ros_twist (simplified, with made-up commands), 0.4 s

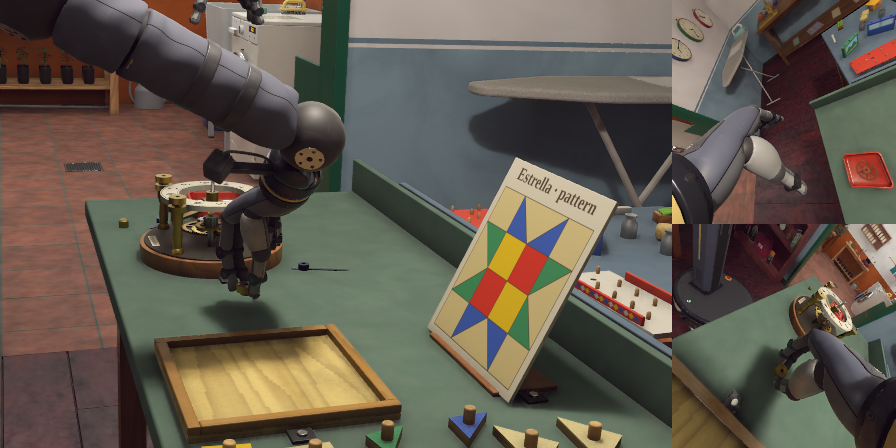R 392 -533 843, 1 0 -100, -1 100 0, 16, tips 14 31 124, 24 62 125, 6 62 125, -10 42 56, -22 41 51. L 631 -25 1109, 0 0 -100, -100 0 0, 96, tips 15 12 123, 21 -106 124, 4 -106 125, -13 -107 122, -28 -104 102. Base. Camera -137 -1465 1230, 55 79 -28, 83 -56 5

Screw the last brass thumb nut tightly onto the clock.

right_twist: {linear: {x: 0.089, y: 0.119, z: 0.084}, angular: {x: -0.01, y: 0.01, z: 1.00}}
right_gripper: {position: 0.001}
right_thumb: {thumb_x: 0.003, thumb_y: 0.005, thumb_z: -0.003}
right_index: {index_x: 0.000, index_y: -0.004, index_z: -0.002}
right_middle: {middle_x: 0.000, middle_y: -0.003, middle_z: -0.003}
right_ring: {ring_x: 0.000, ring_y: 0.000, ring_z: 0.000}
right_little: {little_x: -0.002, little_y: 0.004, little_z: -0.001}
left_twist: {linear: {x: 0.000, y: 0.000, z: 0.000}, angular: {x: 0.00, y: 0.00, z: 0.00}}
left_gripper: {position: 0.096}
left_thumb: {thumb_x: 0.000, thumb_y: 0.000, thumb_z: 0.000}
left_index: {index_x: 0.000, index_y: 0.000, index_z: 0.000}
left_middle: {middle_x: 0.000, middle_y: 0.000, middle_z: 0.000}
left_ring: {ring_x: 0.000, ring_y: 0.000, ring_z: 0.000}
left_little: {little_x: 0.000, little_y: 0.000, little_z: 0.000}
cmd_vel: {linear: {x: 0.000, y: 0.000}, angular: {z: 0.000}}
